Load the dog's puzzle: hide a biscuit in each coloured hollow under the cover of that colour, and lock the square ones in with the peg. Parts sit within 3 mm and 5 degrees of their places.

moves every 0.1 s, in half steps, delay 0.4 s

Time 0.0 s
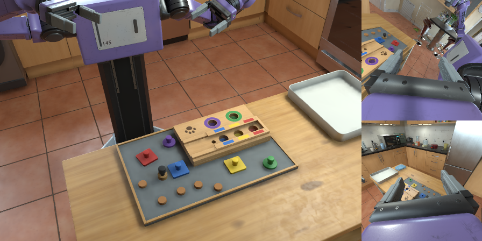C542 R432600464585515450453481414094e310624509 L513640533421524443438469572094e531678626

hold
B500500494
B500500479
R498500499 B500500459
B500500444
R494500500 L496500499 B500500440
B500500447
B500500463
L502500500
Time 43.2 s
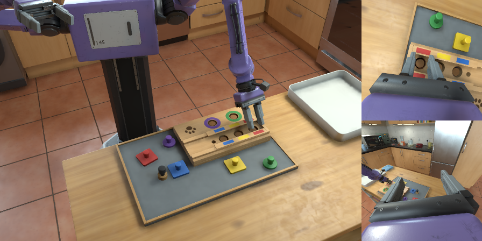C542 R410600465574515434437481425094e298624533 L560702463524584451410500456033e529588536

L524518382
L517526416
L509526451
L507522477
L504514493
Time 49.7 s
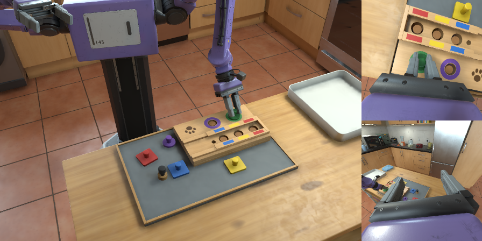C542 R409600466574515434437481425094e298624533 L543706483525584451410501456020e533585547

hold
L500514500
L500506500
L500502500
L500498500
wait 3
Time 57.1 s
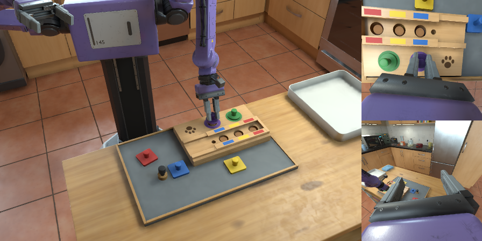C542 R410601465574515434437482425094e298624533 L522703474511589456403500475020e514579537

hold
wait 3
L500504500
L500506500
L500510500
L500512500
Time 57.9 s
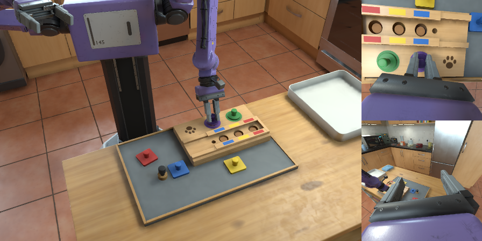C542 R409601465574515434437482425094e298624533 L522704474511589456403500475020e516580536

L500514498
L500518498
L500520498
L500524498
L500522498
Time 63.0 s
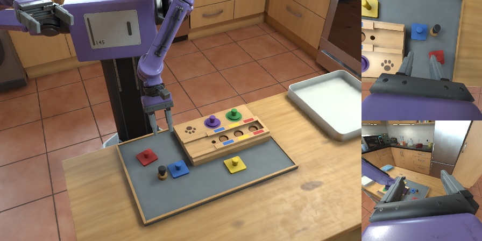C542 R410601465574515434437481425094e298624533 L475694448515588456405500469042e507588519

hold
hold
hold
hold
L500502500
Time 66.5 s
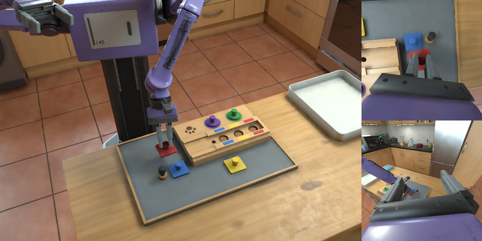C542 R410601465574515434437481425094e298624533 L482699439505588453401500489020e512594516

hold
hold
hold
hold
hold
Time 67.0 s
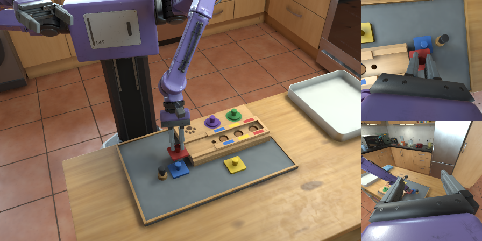C542 R409601465574515434437482425094e298624533 L489703438504588453400500492020e519597517

L505500503
L513500505
L524500510
L536502514
L549504521e526494522
L554504522e529494525
L554504522e529494525
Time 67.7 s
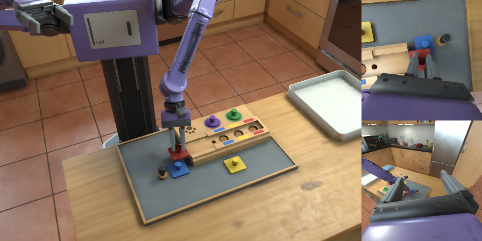C542 R409601465574515434437482425094e298624533 L490703439504588453400500492020e519597517

L549504521500500500510e527496525
L545502518500500500506
L543500518
L541500517
L543500518
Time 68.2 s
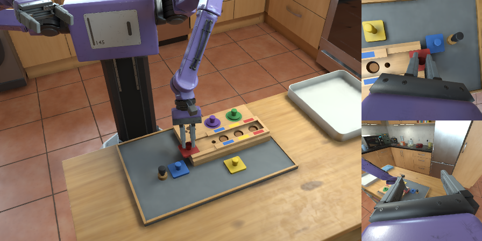C542 R409601465574515434437481425094e298624533 L500704442504588452400500492021e524596521

L551500522
L564500525
L585500533
L605502542e550500560
L622502550
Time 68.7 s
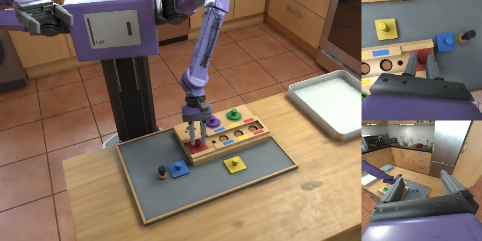C542 R409601465574515434437482425094e298624533 L508704446504588452400500492026e529596526

L629500554
L633500555
L631500554
L626500551
L614502548
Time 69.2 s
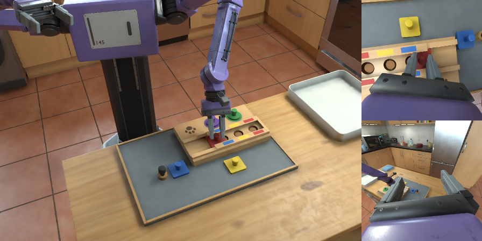C542 R409601465574515434437482425094e298624533 L526704453504588452400500492026e537596535

L592502539
L567502529
L543500518
L526500510
L515500505
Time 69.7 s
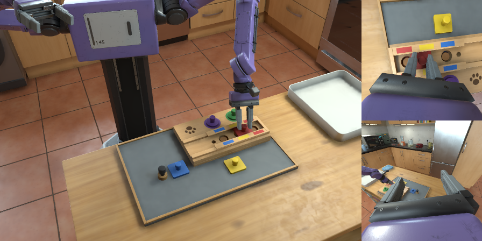C542 R410601465574515434437482425094e298624533 L551704463504588452400500492026e549602553

hold
hold
hold
hold
L500484500500500500516e490484498
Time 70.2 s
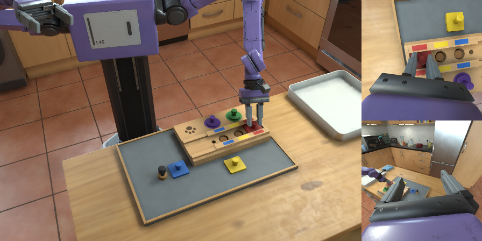C542 R409601465574515434437482425094e298624533 L558704466504588452400500492026e553606560

L497468495e482470496
L484452472500496500500e473460475
L468448442498492500500
L451456409498484500500
L439472390496478499500
L431488378496474499500
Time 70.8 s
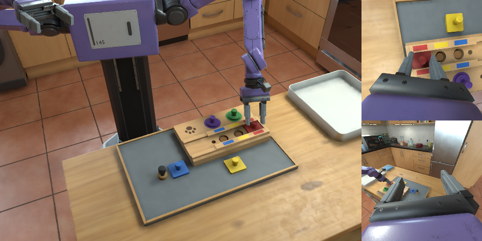C542 R410601465574515434437481425094e298624533 L558702466504588452400500492042e552605560

L427500377494472499500
L429512379494474499500
L432522391496480501500
L447532414496488501500
L464534443498494502500
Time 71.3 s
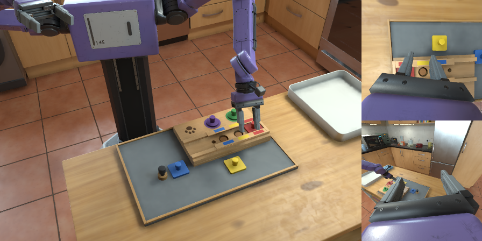C542 R410601465574515434437481425094e298624533 L549695448510587452402501480042e543597545

L482530469
L494522488
L498514498
hold
hold
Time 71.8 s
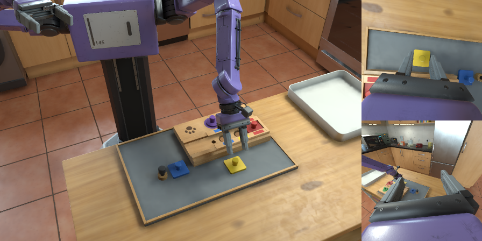C542 R409601465574515434437482425094e298624533 L538700430516586452405500469042e531600524

hold
hold
L500514500
L500530500
L500544500
L502548500
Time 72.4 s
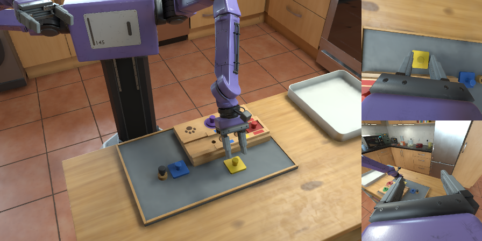C542 R409601465574515434437482425094e298624533 L537702430516586451405500469042e529602521

L500538500
L500528500
L500514500
hold
hold
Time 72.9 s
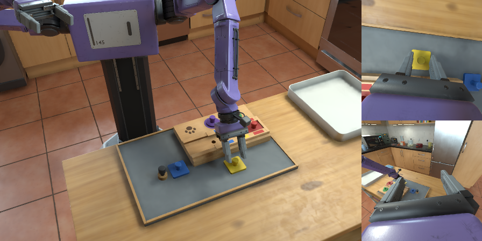C542 R409601465574515434437482425094e298624533 L538709430516586452405500469042e529604518

L500500500500500500474
hold
hold
hold
hold
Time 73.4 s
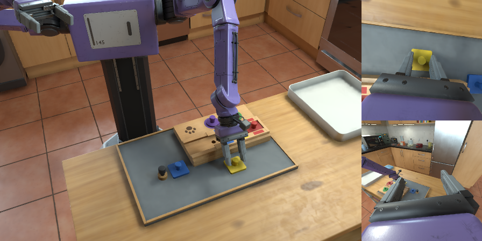C542 R409601465574515434437482425094e298624533 L538711430516586451405500469042e528606517

L500500500500500500494
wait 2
L500484500
L496464501
L474432505
L448412511
L412410517500498500500
L384424523e431424517
L361450526
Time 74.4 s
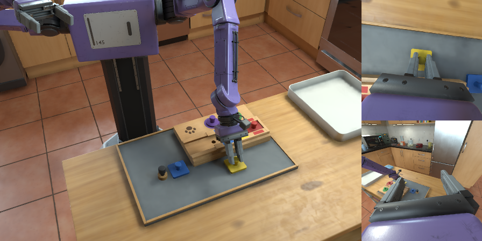C542 R410601465574515434437482425094e298624533 L538710429516586451405500469020e528605518

L352474530
L347498531
L352516530e382474480
L369534526e385490474
L397548522e398504471
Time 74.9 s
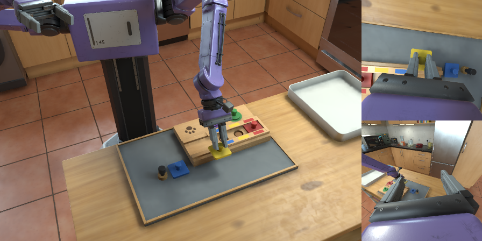C542 R410600465574515434437481425094e298624533 L522695432516586451405500468020e520592522

L433550516
L465542509
L487530503
L496520501
hold
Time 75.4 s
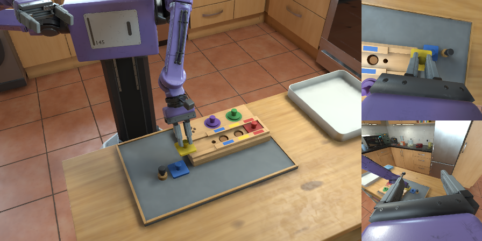C542 R409601465574515434437482425094e298624533 L494697438516586452405500468020e498587518

hold
hold
hold
hold
L506500501
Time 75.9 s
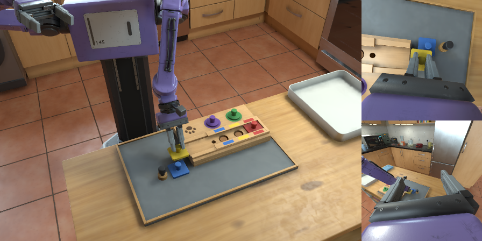C542 R410601465574515434437481425094e298624533 L490703439516586452405500468020e492589515

L513500505
L524500510
L535502516
L547502521500498500500
L554502524e506490510
L554502522e508492510
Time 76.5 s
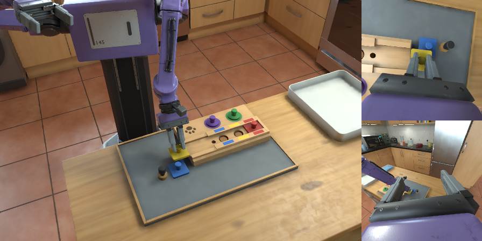C542 R409601465574515434437482425094e298624533 L491704439516586452405500468020e492589515

L549502521500500500510e510492508
L545502518500500500506
L543500518
L543500518
L543500518
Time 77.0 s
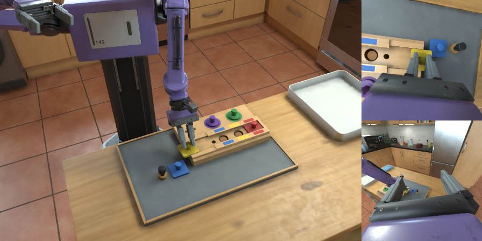C542 R409601465574515434437482425094e298624533 L500704443516586452405500468020e493588517

L549500521
L558500523
L579500532
L599502541
L615502546
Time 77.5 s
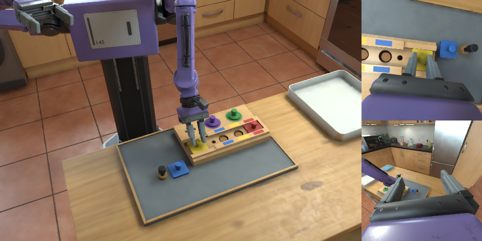C542 R409601465574515434437482425094e298624533 L508704446516586451405500468026e499587519

L620500549
L614500548
L601500543
L578502534
L558502523
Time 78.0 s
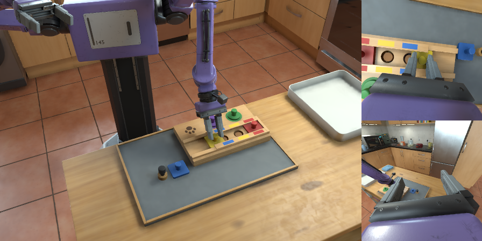C542 R409601465574515434437482425094e298624533 L525704453516586451405499468026e514586525

L540500515
L524498510500500498500
L515498505
hold
hold
